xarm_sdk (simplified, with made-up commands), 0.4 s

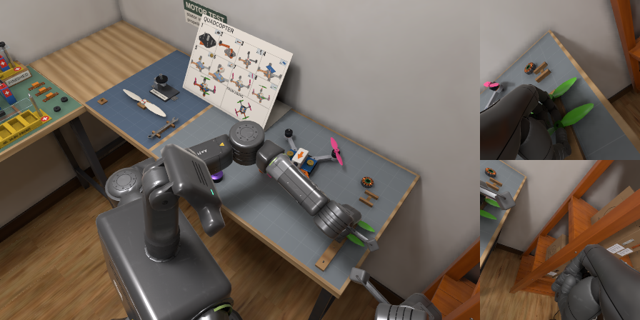R 380 -361 166, 0 0 -100, 100 -5 0, 0, tips 21 44 80, 18 48 125, 6 43 74, -10 40 66, -22 39 60. L 525 -108 8, 0 0 -100, -97 -24 0, 3, tips 18 -34 106, 19 -59 108, 6 -43 70, -10 -40 62, -21 -40 56. Base. Camera -11 -362 935, 37 54 -76, 82 -57 0
right.set_servo_cartesian([380.3, -360.9, 166.4, -180.0, 0.1, 87.0])
right.set_gripper_position(0)
right.move_thumb(20.7, 44.5, 80.1)
right.move_index(17.6, 47.7, 124.5)
right.move_middle(6.1, 43.4, 74.0)
right.move_ring(-9.8, 40.1, 66.1)
right.move_little(-22.3, 38.9, 59.6)
left.set_servo_cartesian([525.4, -107.5, 7.7, -179.8, 0.0, -75.9])
left.set_gripper_position(24)
left.move_thumb(17.7, -33.8, 105.8)
left.move_index(18.6, -59.4, 108.2)
left.move_middle(6.5, -43.4, 69.7)
left.move_ring(-9.6, -40.0, 61.7)
left.move_little(-20.6, -39.5, 55.7)
base.move(0.0, 0.0, 0.0)

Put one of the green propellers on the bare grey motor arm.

right.set_servo_cartesian([380.1, -360.9, 166.5, -180.0, 0.1, 86.9])
right.move_thumb(20.6, 44.6, 80.2)
right.move_index(17.8, 46.9, 124.5)
right.move_middle(5.7, 43.9, 74.0)
right.move_ring(-9.8, 40.0, 66.5)
right.move_little(-22.1, 38.3, 59.9)
left.set_servo_cartesian([524.1, -107.7, 32.8, -179.8, 0.0, -76.0])
left.set_gripper_position(0)
left.move_thumb(18.1, -36.9, 104.4)
left.move_index(19.5, -53.6, 105.5)
left.move_middle(6.5, -43.5, 64.7)
left.move_ring(-9.6, -40.0, 58.8)
left.move_little(-20.6, -39.5, 53.1)
